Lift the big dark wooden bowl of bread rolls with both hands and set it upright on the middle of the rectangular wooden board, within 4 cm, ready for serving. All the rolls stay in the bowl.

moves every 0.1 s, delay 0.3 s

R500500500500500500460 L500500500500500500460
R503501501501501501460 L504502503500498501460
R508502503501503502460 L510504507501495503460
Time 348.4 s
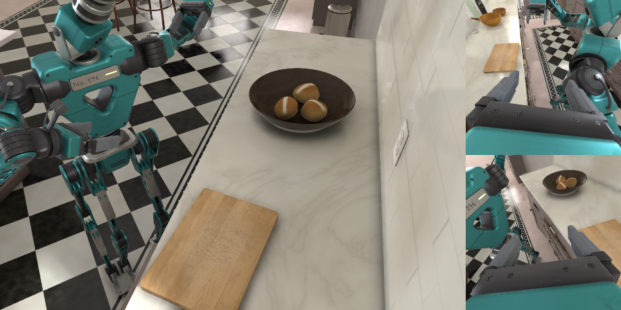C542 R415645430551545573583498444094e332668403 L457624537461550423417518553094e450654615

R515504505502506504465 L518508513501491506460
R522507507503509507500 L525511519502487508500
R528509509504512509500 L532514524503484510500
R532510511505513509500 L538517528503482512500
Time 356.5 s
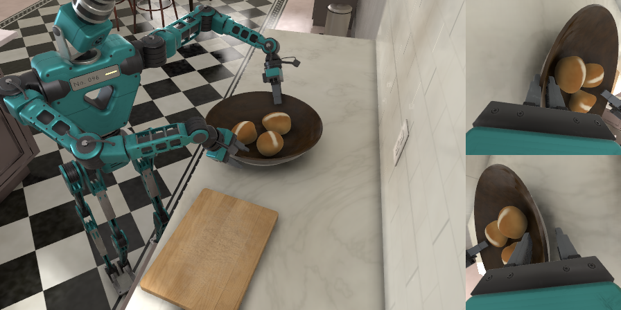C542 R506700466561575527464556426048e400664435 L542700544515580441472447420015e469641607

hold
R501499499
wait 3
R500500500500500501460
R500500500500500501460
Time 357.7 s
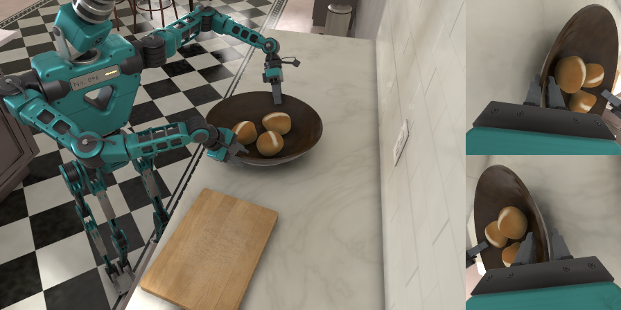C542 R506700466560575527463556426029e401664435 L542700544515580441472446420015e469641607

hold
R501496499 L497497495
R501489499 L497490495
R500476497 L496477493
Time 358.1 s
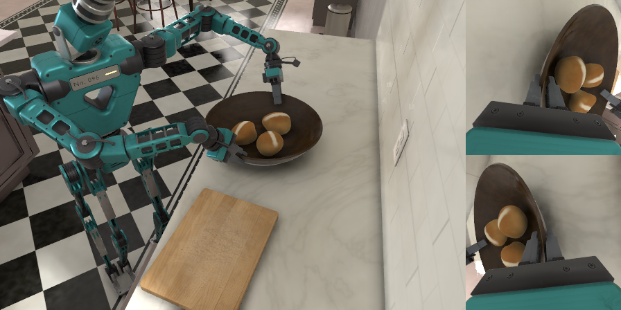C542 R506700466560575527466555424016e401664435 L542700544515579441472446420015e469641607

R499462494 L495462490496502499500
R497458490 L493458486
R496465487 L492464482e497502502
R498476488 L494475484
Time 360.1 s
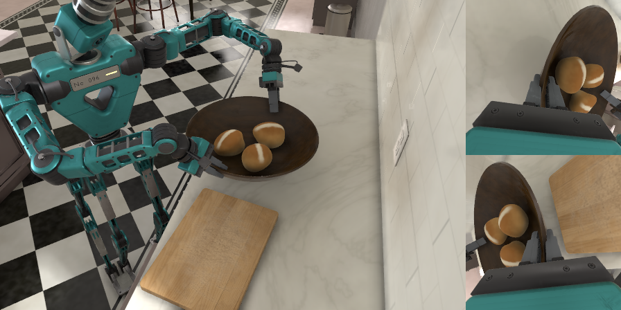C542 R489683431562575521459554427015e383658414 L534684505508580441464447423015e484642595

R480495457502510499500 L486493446496507499500
R480495458502510499500 L486493446495507499500e518505464
R481494457502510499500 L486492446495508499500e516502461
R481494457502510499500 L486492446495507499500e513504460
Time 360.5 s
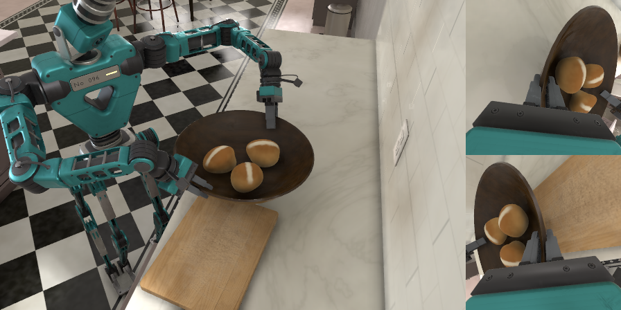C542 R479683412564575516454554430015e372659408 L529684482503580440459447426015e494646581

R481494457502510499500 L485493446495507499500e511504457
R481494458502510499500 L485493446495507499500
R481494458502510498500 L485493447495507499500
R481495459502510498500 L485494447495507499500
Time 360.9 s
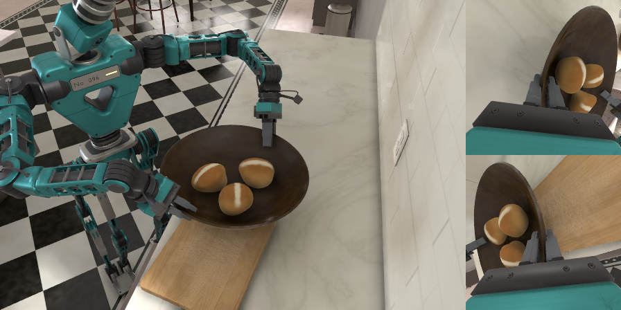C542 R470683394565575512449554433015e364659404 L525684460499580440453447430015e502648563

R483497462502510499500 L486496451495507499500
R485500466502509499500 L487499457495506499500
R489503473502508499500 L489502464495506499500
R491506478502508499500 L490505471
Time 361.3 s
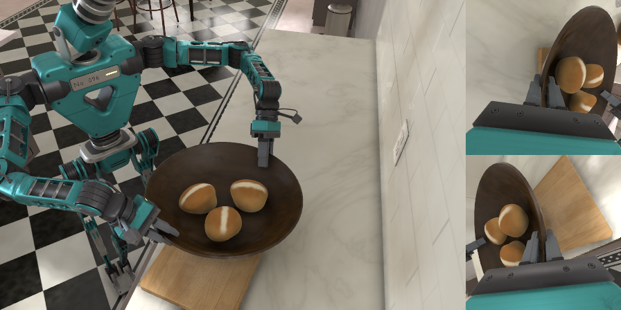C542 R461684376566575507445554437015e359658402 L520685438495580440448447433015e504649542

R495509485 L492507480495504500500
R498510492 L493508488
R501507497 L495506494
R502504499 L495503497
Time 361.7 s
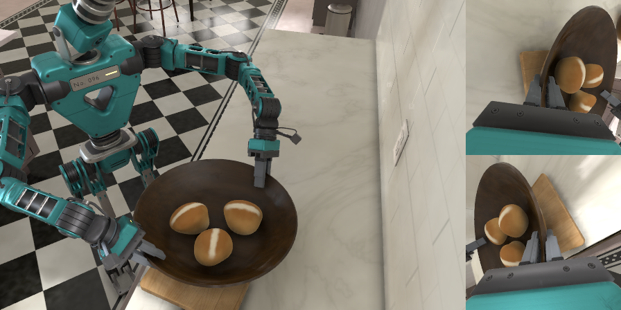C542 R454688364566575503442554440015e357659402 L517689422492580440445446436015e502651527

R502501500 L496500498
R502501500503505499500 L496499499
L496499498
hold
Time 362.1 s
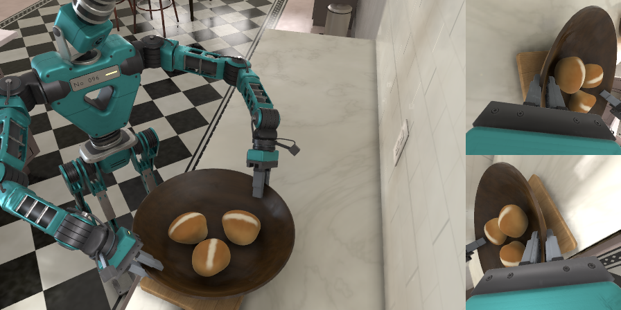C542 R453694361567575502441554440015e357661403 L517694420492579439444446437015e501653524

hold
R503500500503505500533 L496499499497502501533
hold
hold
hold
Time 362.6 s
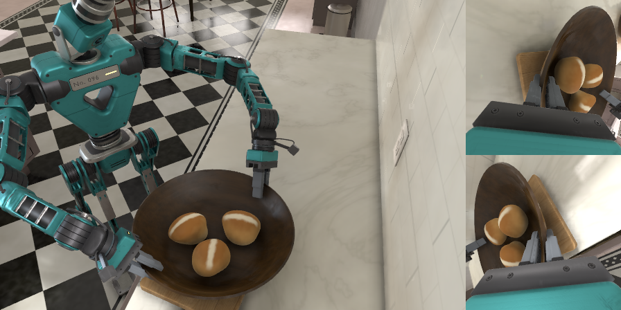C542 R453694361567574502442554440015e356662403 L517694420493579439444446437015e501654524

L500500500
hold
hold
hold
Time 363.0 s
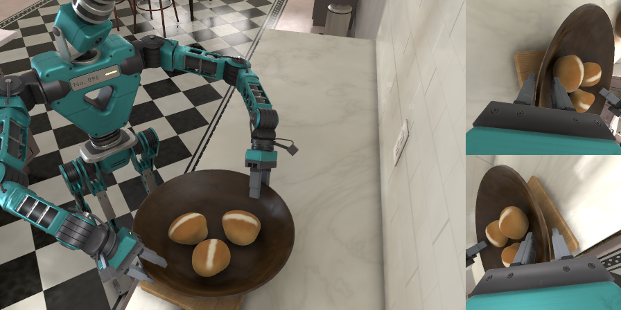C542 R454694361567574501440556443039e357662403 L516694419491577437443444439038e501654525

R496496500 L501496503
R491489500 L501489508
R483481500 L501480516
R476474502 L502473523
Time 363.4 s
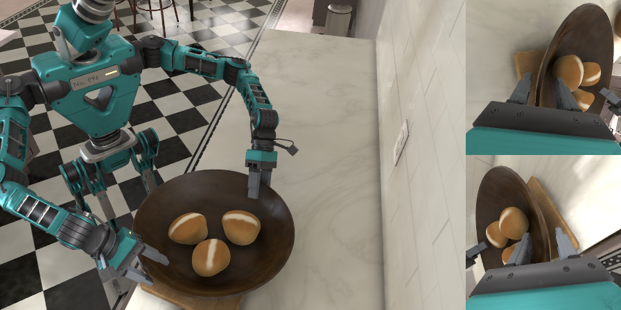C542 R454694361567574501439556444048e357662403 L516694419491577437443444440048e501654525

R472471503 L501469527
R471470505 L499469529
R471471507 L498470530
R471471509 L497471530
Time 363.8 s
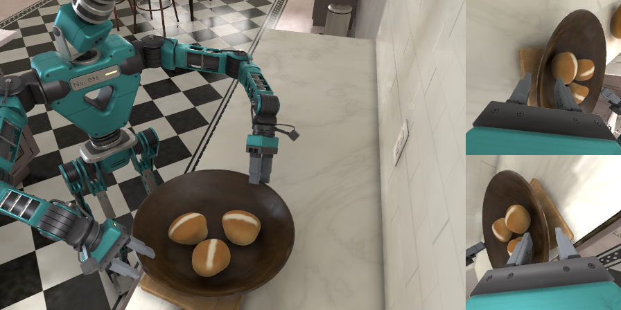C542 R445685362567574500439556444048e349660401 L516685427491577437443444440048e503651532

R474475509 L495474526
R480482508 L495481521
R488489506 L497489513
L499496505
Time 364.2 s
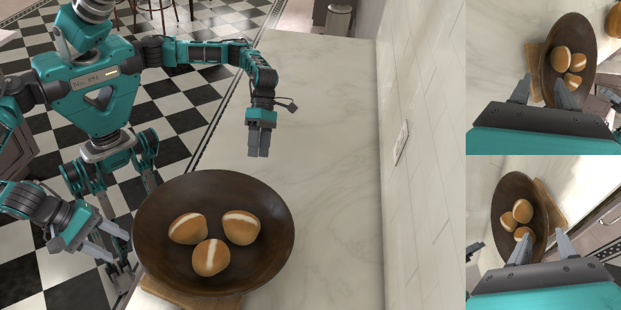C542 R433672365567574500439556444048e336656399 L515672440491577437443444440048e504647544

hold
hold
hold
hold
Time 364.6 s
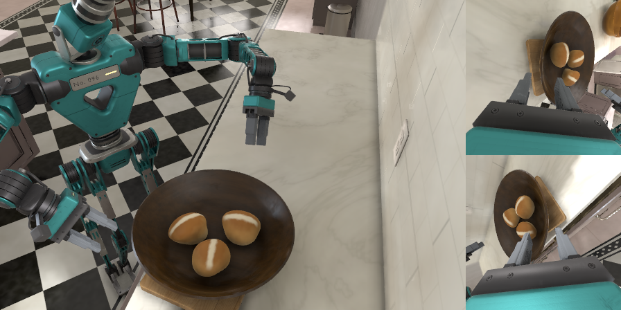C542 R428668367567574500439556444048e331654400 L514668445491577437443444440048e504645549

hold
hold
hold
hold
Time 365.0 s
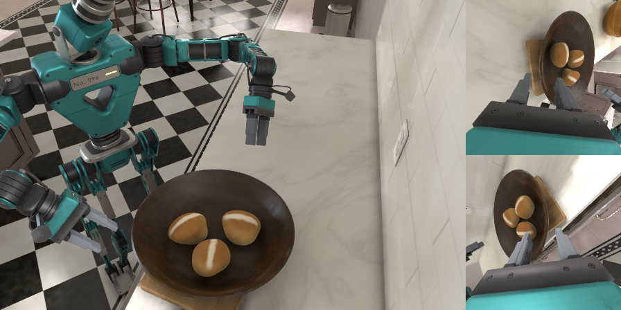C542 R428668367567574501439556444048e331654400 L514668445491577437443444440048e504645549

hold
hold
hold
hold
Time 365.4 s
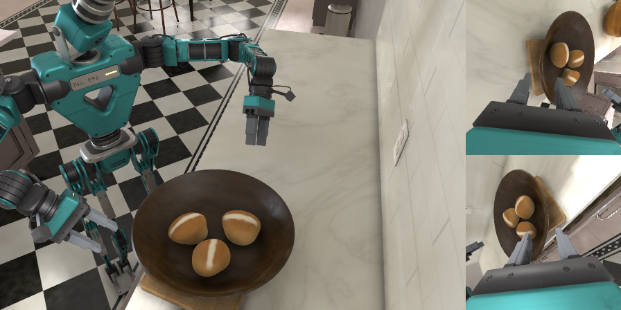C542 R428668367567574501439556444048e331654400 L514668445491577437443444440048e504645549

done
